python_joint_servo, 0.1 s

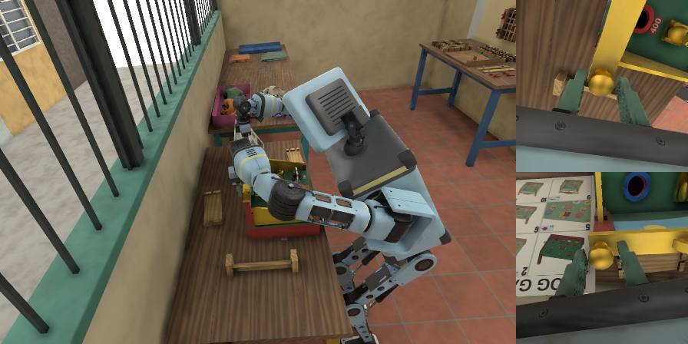R joints 133 62 -87 86 -85 105 -165, 526 -435 270, 0 0 -100, -17 98 0, 39. L joints 137 1 -93 69 -73 93 164, 527 -49 269, 1 0 -100, -100 -9 -1, 39. Torso joints 379. Base. Camera 440 932 1065, 2 -81 -58, -100 3 -8
right.servo_j([2.317, 1.088, -1.520, 1.509, -1.476, 1.837, -2.880])
right.gripper.move(0.039)
left.servo_j([2.387, 0.011, -1.626, 1.207, -1.269, 1.628, 2.863])
left.gripper.move(0.039)
torso.move(0.379)
base.move(0.000, 0.000, 0.000)

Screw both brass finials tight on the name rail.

right.servo_j([2.317, 1.087, -1.520, 1.507, -1.477, 1.841, -2.894])
left.servo_j([2.388, 0.010, -1.626, 1.206, -1.268, 1.629, 2.873])
